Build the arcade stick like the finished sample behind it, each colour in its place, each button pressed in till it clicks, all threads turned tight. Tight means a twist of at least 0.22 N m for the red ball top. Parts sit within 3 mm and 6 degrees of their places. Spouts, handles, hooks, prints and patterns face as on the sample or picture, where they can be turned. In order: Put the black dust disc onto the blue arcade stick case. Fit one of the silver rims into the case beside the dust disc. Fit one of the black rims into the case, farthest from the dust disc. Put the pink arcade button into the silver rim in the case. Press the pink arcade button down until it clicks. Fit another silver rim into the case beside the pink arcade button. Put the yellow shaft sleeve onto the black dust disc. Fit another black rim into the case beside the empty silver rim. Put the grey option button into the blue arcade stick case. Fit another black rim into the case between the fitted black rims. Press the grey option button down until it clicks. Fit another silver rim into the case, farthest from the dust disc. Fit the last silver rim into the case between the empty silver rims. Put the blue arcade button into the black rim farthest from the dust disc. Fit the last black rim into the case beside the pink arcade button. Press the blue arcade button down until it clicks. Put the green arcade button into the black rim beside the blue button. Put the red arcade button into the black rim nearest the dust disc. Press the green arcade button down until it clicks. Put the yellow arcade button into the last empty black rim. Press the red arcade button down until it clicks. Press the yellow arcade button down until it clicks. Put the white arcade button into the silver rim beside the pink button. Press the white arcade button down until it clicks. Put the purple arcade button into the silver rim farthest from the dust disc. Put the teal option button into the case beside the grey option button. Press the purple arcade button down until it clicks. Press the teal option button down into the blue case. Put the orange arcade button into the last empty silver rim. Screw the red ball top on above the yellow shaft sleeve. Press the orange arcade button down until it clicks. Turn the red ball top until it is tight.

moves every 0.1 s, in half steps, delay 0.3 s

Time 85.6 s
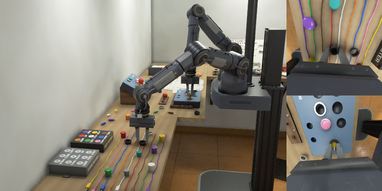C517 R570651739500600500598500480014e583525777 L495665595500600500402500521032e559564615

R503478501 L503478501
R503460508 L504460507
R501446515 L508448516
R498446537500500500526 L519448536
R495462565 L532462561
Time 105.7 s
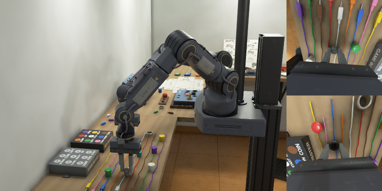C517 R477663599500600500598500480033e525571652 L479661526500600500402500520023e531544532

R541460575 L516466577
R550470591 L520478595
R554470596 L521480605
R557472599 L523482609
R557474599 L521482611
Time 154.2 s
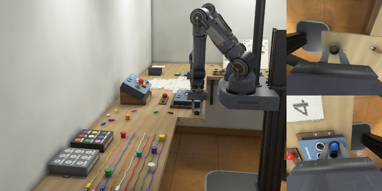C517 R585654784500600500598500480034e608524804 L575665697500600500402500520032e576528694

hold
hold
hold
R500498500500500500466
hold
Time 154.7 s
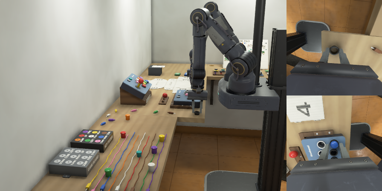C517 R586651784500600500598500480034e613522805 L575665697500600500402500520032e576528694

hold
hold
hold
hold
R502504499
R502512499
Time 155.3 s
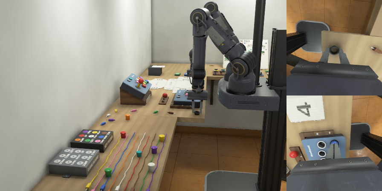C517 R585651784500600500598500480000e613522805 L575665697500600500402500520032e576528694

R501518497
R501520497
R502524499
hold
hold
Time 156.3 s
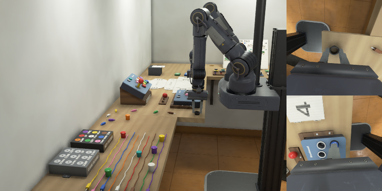C517 R585652784500600500598500480000e611523805 L575664697500600500402500520032e575528694

R477450538501500502540 L507442544
R461460558500500500540 L508454571
R453474571500500500540 L509460592
R453482571500500500540 L509458600
R465490557500500500533 L513460599
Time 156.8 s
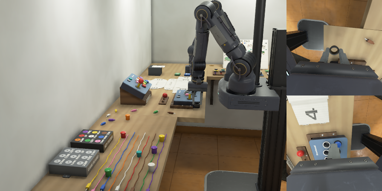C517 R582644789500600500598500480000e619520807 L576652704500600500402500520032e578521676

R473494539 L512462597
R484496522 L511470600
R493498511 L510482602
L510506596
L508524586
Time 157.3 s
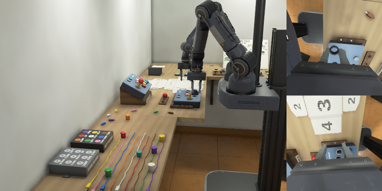C517 R572641804500600500598500480050e622522813 L578642730500600500402500520032e581520683

L506530568
L506524547
R501498497 L505514526
L502506512
L501502502
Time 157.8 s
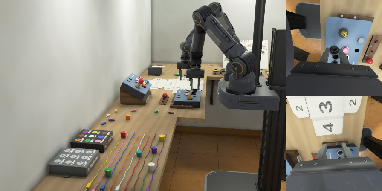C517 R571641805500600500598500480050e621523813 L580645752500600499402500520032e580526700

hold
hold
hold
hold
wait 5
L501506497
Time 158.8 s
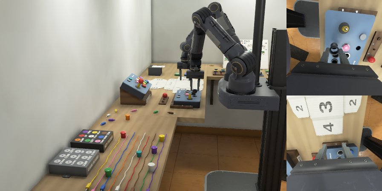C517 R571641805500600500598500480050e621523813 L580647755500600500402500520032e580529703

L503512497
L503518497500502500500
L503520497
L501518497
L501516497
L502512499
L501512497
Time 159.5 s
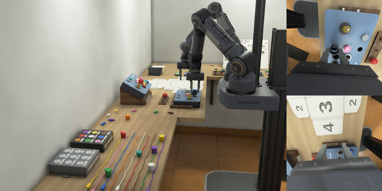C517 R571641805500600500598500480050e621523813 L581650754500600500402500521032e579530705

L501512497
L501514497
L501518497
L501520497
L501516497
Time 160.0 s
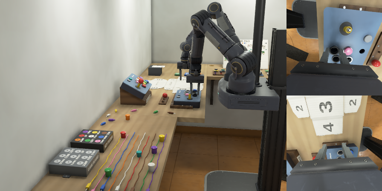C517 R571641805500600500598500480050e621523813 L581654754500600500402500521032e579532707

hold
hold
hold
L501506497500500500510
L501506497500500500506
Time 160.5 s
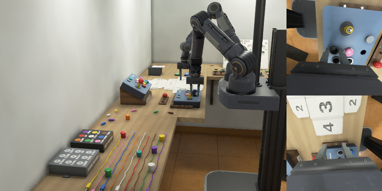C517 R571641805500600500598500480050e621523813 L581656755500600500402500521032e578534709

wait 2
L501506497
hold
L499502498
L499494498
L499488498
L501484497
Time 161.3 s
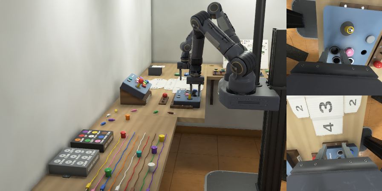C517 R571641805500600500598500480050e621523813 L581656755500600500402500521038e579534709

L501488497
L501494497
hold
L501500497500500500478
hold
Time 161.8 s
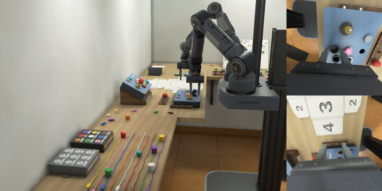C517 R571641805500600500598500480050e621523813 L581654754500600500402500521038e579532707

hold
hold
hold
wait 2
L501508497
L501518497
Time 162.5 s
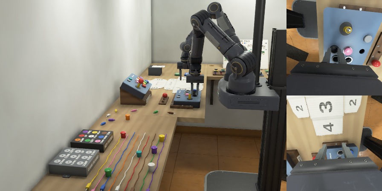C517 R571641805500600500598500480050e621523813 L580654754500600500402500521016e579532707

L501524497
L501528497
L501530497
hold
hold
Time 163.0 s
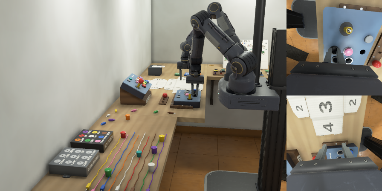C517 R571641805500600500598500480050e621523813 L581655754500600500402500521016e579533708

hold
R495496487500502500495 L501516497
R490494472502504499500 L501498496
R482492447502506499500 L498468488
R476490424501508502500 L493438473501500502530
R472490406501510502500 L484428446
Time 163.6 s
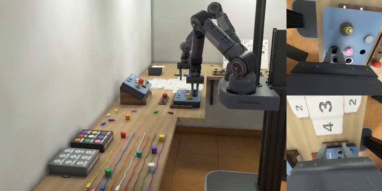C517 R571641804500600500598500479050e621523813 L581655754500600500402500521016e578533708

R467492399500512500500 L473440422
R465494398500512500500 L464464402
R464494396500512500500 L462486395
R464496396500512500500 L460500391
R464498396500514500500 L460506389
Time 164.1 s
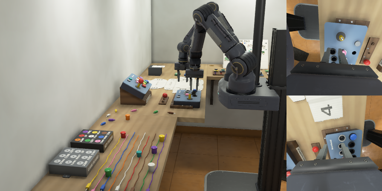C517 R564639785500600501596500472045e612522805 L577642745499600500402499521033e580524694

R464500396498514501500 L460508389
R465500393498512501500 L459508387
R465502398500512500500 L460508391
R464504396500512500500e451528439 L458510392
R465506398501512502500 L459510394
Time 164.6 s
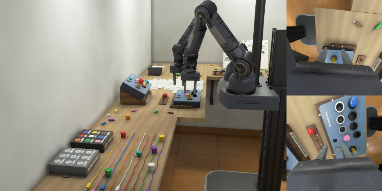C517 R554639758500600501592500460045e598525792 L566642717500600500402499521046e579520672

R465506400498512501500 L461508393
R464506396498512501500 L460508389
R465508398498514501500 L459510394
R465512400501512502500 L460510395
R466512402501512502500 L461508393
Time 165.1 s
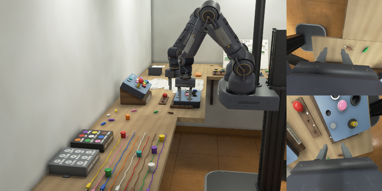C517 R544640732500600501587500451045e587532775 L555644688500600500402500521046e580520653

R465514400500512500500 L460508391
R465514400498512501500 L461508393
R468516407498512501500 L462508395
R471514417499510503500 L460508395
R477512434499508503500 L460508395
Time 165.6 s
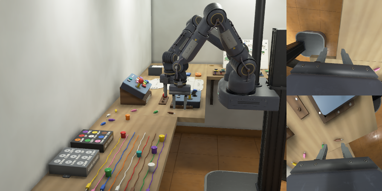C517 R535643705501600501581500441045e579543754 L544647660499600500402499521046e583523637

R484508453498506501500 L462508395
R491504474500504500500 L462508395
R497502486 L460510395
L461512393
L461512393
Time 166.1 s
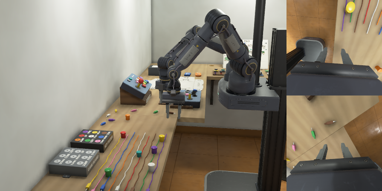C517 R527647685500600500575500434045e577556737 L533649632500600500402500521046e583530626

L460510397
L466510406
L471510423
L481508445
L489504468
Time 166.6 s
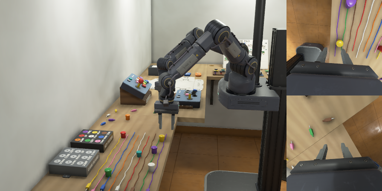C517 R527647683500600501575500434045e577558735 L522653604500600500402500521046e581542615

L494500483
hold
hold
hold
hold
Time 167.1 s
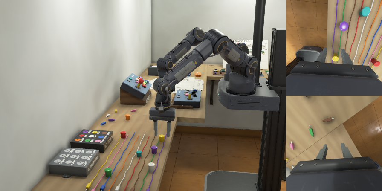C517 R527647683500600501575500434045e577558736 L517655591500600500402499521046e579551611

hold
R502498506 L503496503
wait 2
L501498504
hold
B500501500
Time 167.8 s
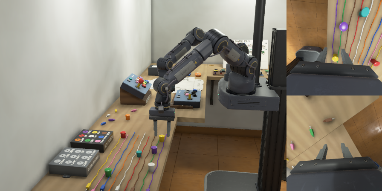C517 R527647684500600501575500434045e577558736 L517655591499600500402499521046e579550611

B504507500
B510519500
B518533500
L499504496 B523545500
B527552500
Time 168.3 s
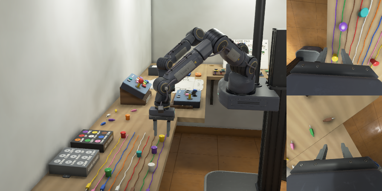C517 R526647683500600501575500434045e576558735 L516654590499600500402499521046e578550611

B528553500
B527550500
B523543500
L503494503500500500500 B517533500
B511521500
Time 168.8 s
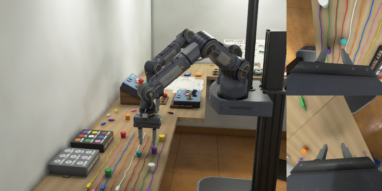C517 R508647660500600501575500434045e560558715 L498655568500600500402499521046e562551591

B505510500
B506510500
B512521500
B520536500
B525547499
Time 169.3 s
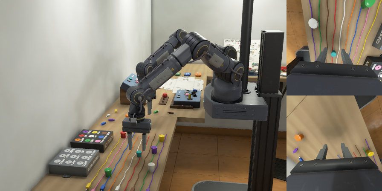C517 R499647650500600501575500434045e549557702 L489655557500600500402500521046e551550578

B528553499
B528554499
B527549500
B523543500
B517531500
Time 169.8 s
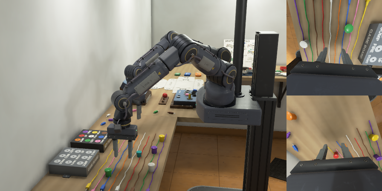C517 R483647631500600501575500434045e535558686 L473655539500600500402500521046e537551561

B510518500
hold
hold
hold
hold
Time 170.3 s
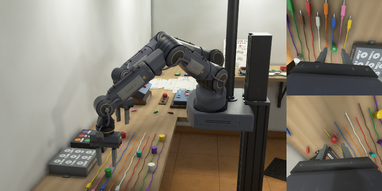C517 R471647617500600501575500434045e521557670 L461655524500600500402500521046e523550545

hold
hold
hold
R503510501 L504506505
R500522500498500501500 L503518508
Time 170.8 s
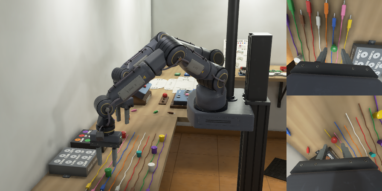C517 R471647617500600501575500434045e521558669 L461655524500600500402500521046e523551545

R500540500 L502530506
R501550502 L501532504
R503552501 L503522501
R501544502 L503512501500500500460
R503530501 L503502501500500500460
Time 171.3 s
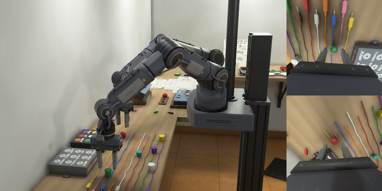C517 R471653617500600500575500434045e520561669 L461659525500600500402500521046e522552544

R503514501 L503498501500500500460
R503504501 L503496501500500500460
L503498503500500500471
hold
R503498501500502500460
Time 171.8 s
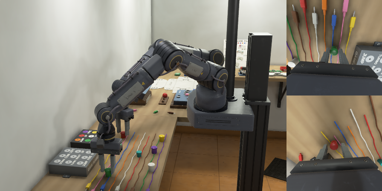C517 R471662617500600500575500434045e519567667 L461662525500600500402500521027e521555544

R503498501500502500460
R503498501500500500460
hold
hold
hold
R503498501500500500468
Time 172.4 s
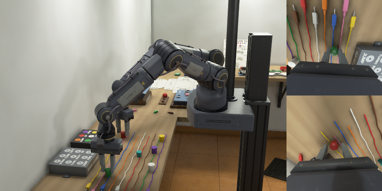C517 R471662617500600500575500433045e519567667 L461662525500600500402500521027e521555544

hold
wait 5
R503484501 L503484501
R503466503 L503468503
R509450514 L504450511
R516446528500498500500 L508446525
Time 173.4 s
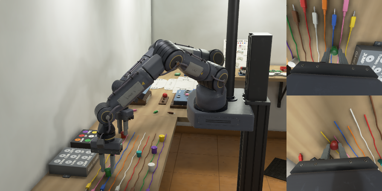C517 R471662617500600500575500433026e519567667 L461662525500600500402500521027e521555544

R525452555500494500500 L518452551
R538466580500492500500 L529468577
R547474600500490500500 L535478596
R550476603500490500500 L538480603
R553476604500488500500 L541480606
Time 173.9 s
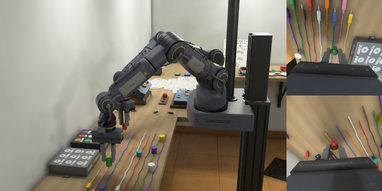C517 R473651622500600500576500435026e521556673 L463652530500600500402500521027e524546547

R552478603500488500500 L540480605
R551480605502490499500 L539482607
R552480607501490497500e532458582 L539482607
R551482605499490498500e537462582 L538484605
R552482603500490500500e544464578 L538484605
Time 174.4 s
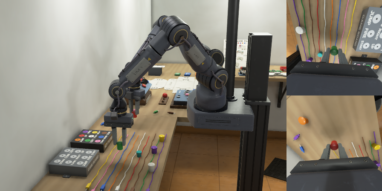C517 R486645648499600500582500443026e527537694 L472647556500600500402500521027e528532556

R554484606500490500500 L540484609
R552484607500488500500 L540484609
R551486605502488499500 L538486605
R551486605502490499500 L538486605
R551488605500490500500 L539488607
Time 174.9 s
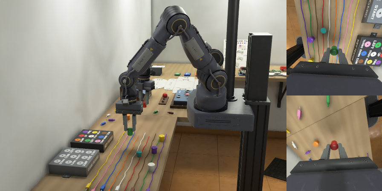C517 R499641675500600500587500450026e538526715 L482643584500600500402500521027e530524567

R551490605500490500500 L539488607
R553490604502490499500 L539490607
R554490606502490499500 L539488607
R552492607500490500500 L540490609
R551492605500490500500 L539490607
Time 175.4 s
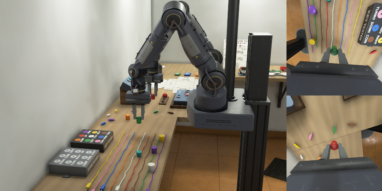C517 R512638703500600500591500459026e554520731 L492640611500600500402500521027e528520578

R550494603500488500500 L538492605
R551494605502488499500 L538492605
R553496604502488499500 L539492607
R552496603502488499500 L538492605
R550498601500490500500 L539494607
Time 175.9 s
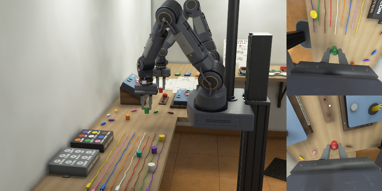C517 R525636730500600500595500468026e573516740 L501637639500600500402500521027e525519594

R545498594500490500500 L539496607
R539498577500492500500 L539496607
R530498555502494499500 L538496603
R517498532502496499500 L539496601
R510500516 L540496605
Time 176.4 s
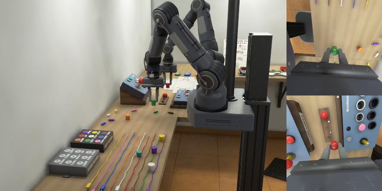C517 R537636757500600499597500477026e584516743 L511636667500600500402500521027e523521614

L538496605
L538498603
L536498598
L534500592
L527500573
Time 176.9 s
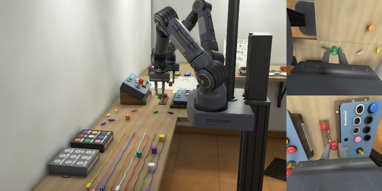C517 R542636765500600500598500480026e586516745 L521635695500600500402500521027e525527634

L523500554
L512498530
L507498514
hold
hold
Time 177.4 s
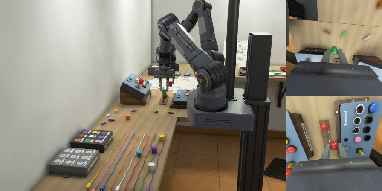C517 R542636765500600500598500480026e586516744 L529636717500600500402500521027e530535650

hold
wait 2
R501498496 L500500494
R500496494
hold
R501498497
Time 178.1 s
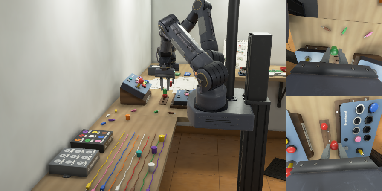C517 R542636765500600500598500480026e586516744 L529635719500600500402500521027e530535652

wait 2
B492500500
B477501500
B461502500
B453502500
B455502500
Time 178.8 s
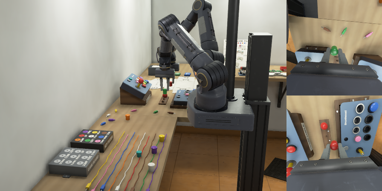C517 R542636765500600500598500480026e587516744 L529636718500600500402500521027e531535651

B466502500
B483501500
B496495500
B498484500
B493471500
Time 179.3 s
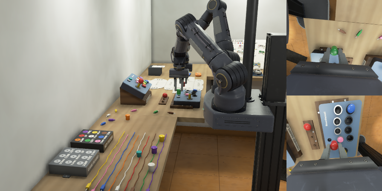C517 R563636759500600500598500479026e607516739 L551635713500600500402499521027e551535646

B489460500
B486451500
R502498499 B484442500
B483437500
B483436500
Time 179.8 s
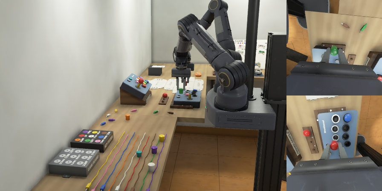C517 R568636769500600500598500480026e613516748 L555636722500600500402500521027e556535655

B483436501
B484439501
B485443500
B487452500
B489460500
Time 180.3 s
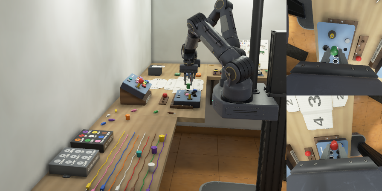C517 R583636798500600500598500480026e627516778 L570636752500600500402500521027e571535685

B492472500
B495484500
hold
hold
hold
